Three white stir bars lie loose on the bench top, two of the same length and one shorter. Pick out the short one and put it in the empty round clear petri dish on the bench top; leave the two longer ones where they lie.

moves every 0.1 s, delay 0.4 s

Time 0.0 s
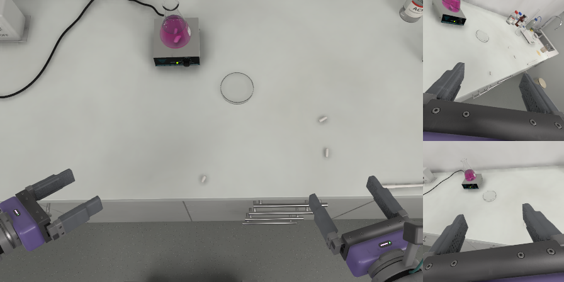C571 R550658281474543586596501528094e530618165 L438674286573538557569457441094e407612190

hold
L505502501500500501500
L513506503501500503460
L524511506501500505460
L534516508501501507460
L539520510502501508469
L539521510503500509500
L538521510502500509500
L536522510502500508500
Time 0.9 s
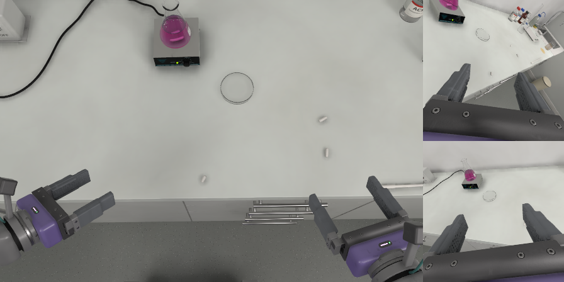C571 R550658281474543586596501528094e530618165 L443677288571540558571461441076e406612191

L532522509502500508500
L528522508501501507500
L525521508501501506500
L522519508502500506500
L519518507502500506500e516502528
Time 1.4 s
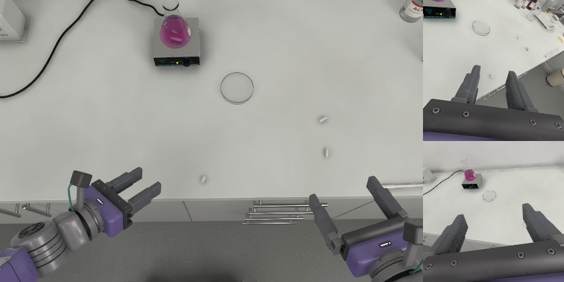C571 R550658281474543586596501528094e530618165 L465688293564549559575475439045e404612206

L517518507501500505500e522500524
L517519507501500505500e530499522
L517522508501500506500e541499520
L518525509502500506500e550501519
L517527509502500506500e553504518
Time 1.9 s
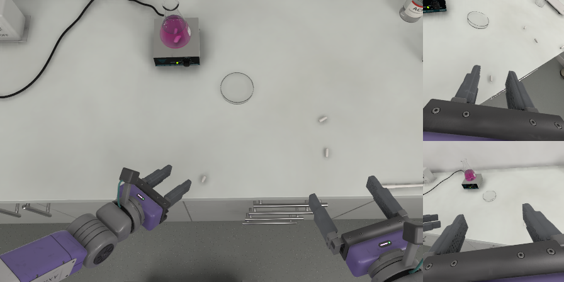C571 R550658281474544586596501528094e530618165 L478700297559555559577486437045e408613224

L515529510502500506500e552509518
L512528509501500505500e546512517
L507522506e532511513
L503513503e517508508
L501506501
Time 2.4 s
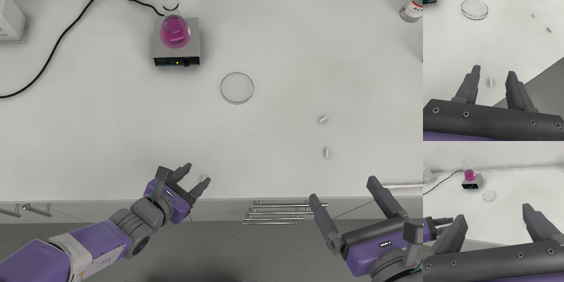C571 R550658281474544586596501528094e530618165 L489715302552560561577497437045e432614236

hold
hold
L500500500500500500487
L500502500
L501504500e507502501
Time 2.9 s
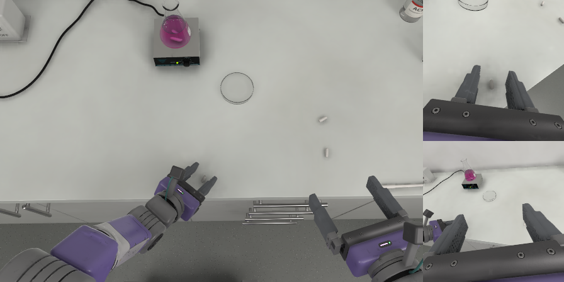C571 R550658281474543586596501528094e530618165 L492723304550561561577500437045e447619242

L501505500e510503500
L501504501e510503501
L500505501e509503501
L501505500e510504501
L500505500e510504501
